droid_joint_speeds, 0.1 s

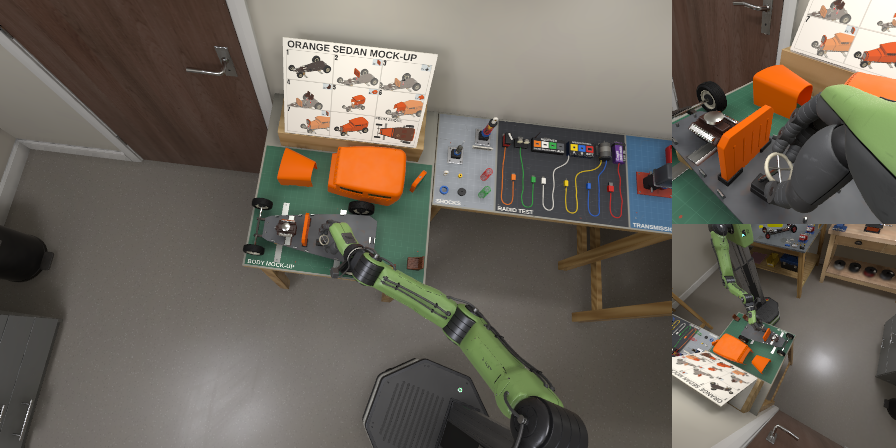R joints 20 28 80 -56 68, 632 -428 960, 45 11 -89, 50 -85 15, 27, tips 15 25 124, 24 68 125, 7 68 125, -10 43 56. Torso joints 811. Base. Camera 490 -169 2220, 10 -24 -97, -93 -38 0

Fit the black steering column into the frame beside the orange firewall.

[0.00, 0.00, 0.01, 0.00, 0.00, 0.87, 0.000, 0.000, 0.000, 0.000, 0.000, 0.000, 0.000, 0.000, 0.000, 0.000, 0.000, 0.000, 0.000, 0.000, 0.000, 0.00]
